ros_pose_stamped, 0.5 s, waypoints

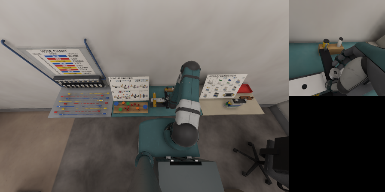R 472 -73 93, 26 29 -92, 75 -67 0, 37, tips 14 20 124, 24 73 125, 6 72 125. Head 0 62. Camera 4 173 1037, 47 0 -88, 0 -100 0
pose: {position: {x: 0.4720, y: -0.0731, z: 0.0932}, orientation: {x: -0.894, y: -0.401, z: -0.183, w: 0.080}}
gripper: {position: 0.0371}
thumb: {thumb_x: 0.0144, thumb_y: 0.0205, thumb_z: 0.1242}
index: {index_x: 0.0242, index_y: 0.0730, index_z: 0.1249}
middle: {middle_x: 0.0059, middle_y: 0.0722, middle_z: 0.1251}
head: {pan: 0.001, tilt: 1.083}

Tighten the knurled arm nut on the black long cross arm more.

pose: {position: {x: 0.4711, y: -0.0746, z: 0.0933}, orientation: {x: -0.873, y: -0.462, z: -0.147, w: 0.050}}
gripper: {position: 0.0372}
thumb: {thumb_x: 0.0146, thumb_y: 0.0206, thumb_z: 0.1243}
index: {index_x: 0.0241, index_y: 0.0728, index_z: 0.1249}
middle: {middle_x: 0.0065, middle_y: 0.0727, middle_z: 0.1251}
